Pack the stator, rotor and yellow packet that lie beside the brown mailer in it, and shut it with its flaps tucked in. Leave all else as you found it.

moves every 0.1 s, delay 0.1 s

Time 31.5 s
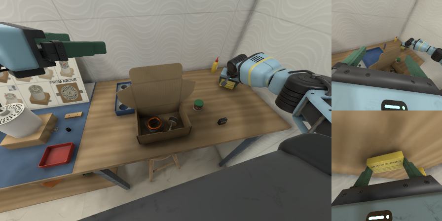C550 R601621410526587543414500551083e596556312 L455526319549529582587496450110e384570257

R482470478499492499500
R475480469499492499500e532484482
R470486463499492499500e528487483
R467489460498492500500e523490484
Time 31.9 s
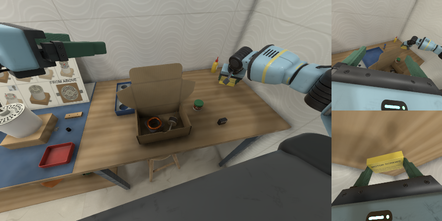C550 R592609400522586545409502542083e609549306 L455526319549529582587496450110e384571257

R466492458498493500500
R466492458499493500500
R466493458499492500500
R467493458499492500500
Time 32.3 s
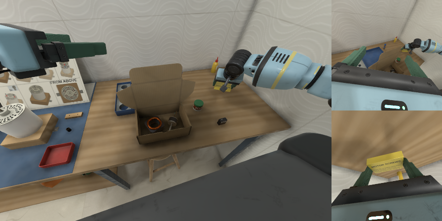C550 R577605382518587547405503531083e617546299 L455526319549529582587496450110e384571257

R467493457499492500500
R467493456499491499500
R467493456499490499500
R466493457499489500500e501496499
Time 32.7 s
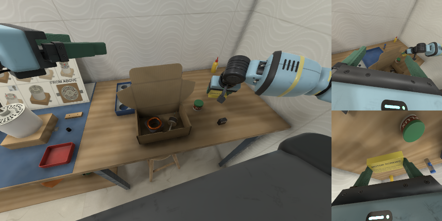C550 R563602363512587548402504519083e621546295 L455526319549529582587496450110e384571257

R464493459499488500500e498493503
R461492462499487500500e492496508
R456494467499487500500e484499515
R452495473499488501500e477499520
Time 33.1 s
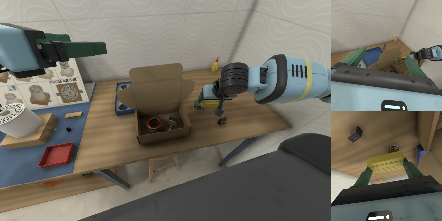C550 R547598346503587549400504501083e620544296 L455526319549529582587496450110e384571258

R449497477500490501500e468499525
R448498481500492501500
R447500483500493501500
R447501485500494501500
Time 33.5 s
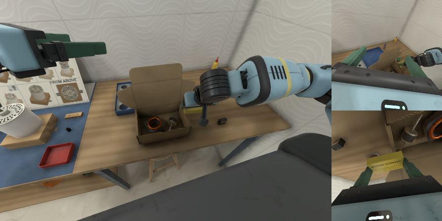C550 R525597337496587549401503486083e608543306 L455526319549529582587496450110e384570257

R447503486500496501500
R447505486500497501500
R447506486e446503515
R448507487500499501500
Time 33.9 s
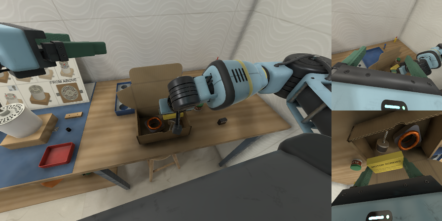C550 R502599331492587549402501481083e586546316 L455526319549529582587496450110e384570257

R458505491
R473504494
R487501497501500501500
R496501499
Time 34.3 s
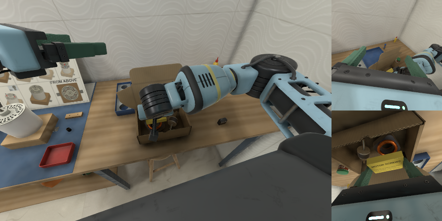C550 R486601327491587549402501481083e567548320 L455526319549529582587496450110e384571257

hold
R500500500
hold
R500503500
R501508501
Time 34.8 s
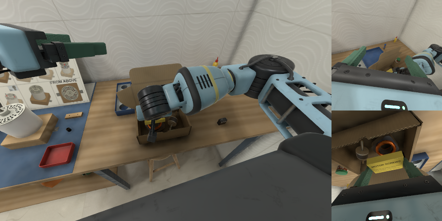C550 R486601327491586549402500480083e566548320 L455526319549529582587496450110e384571257

R501517504
R501525508
R500525507
R500519504
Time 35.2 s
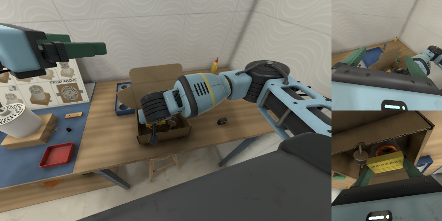C550 R486610329491587549402501481083e567552320 L455526319549529582587496450110e384571257

R499512501
R500508500500501500513
hold
hold
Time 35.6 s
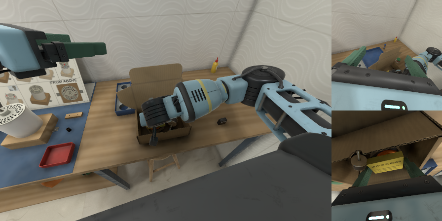C550 R486614330491587549402500481096e567555319 L455526319549529582587496450110e384571257

R500500500
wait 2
R500496500
R500491500
R500483500
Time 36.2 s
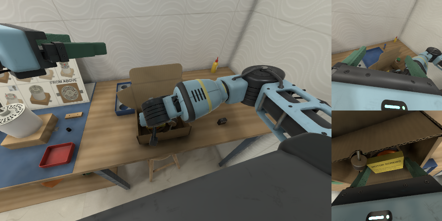C550 R486612330491587549402500481096e567554319 L455526319549529582587496450110e384571257

R500477499
R500472497
R501470495
R501477494e500484501
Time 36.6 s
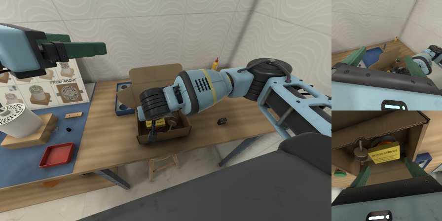C550 R486603329491586549402500481096e567550320 L455526319549529582587496450110e384571257

R501486496
R500494498
hold
R500500500
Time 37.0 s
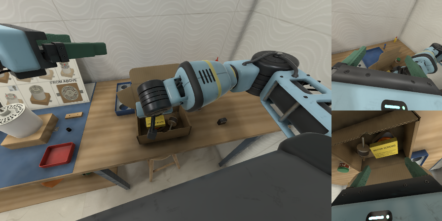C550 R487597328491586549402500481096e567545320 L455526319549529582587496450110e384571257

hold
B499500499
B490499492
B476497481
B464496473
B462496472
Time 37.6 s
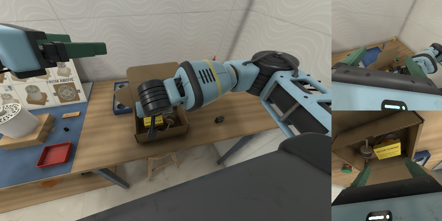C550 R487598327491587549402501482096e570545316 L455527320549530582586495450110e386571256

B472497479
R498501502
hold
hold
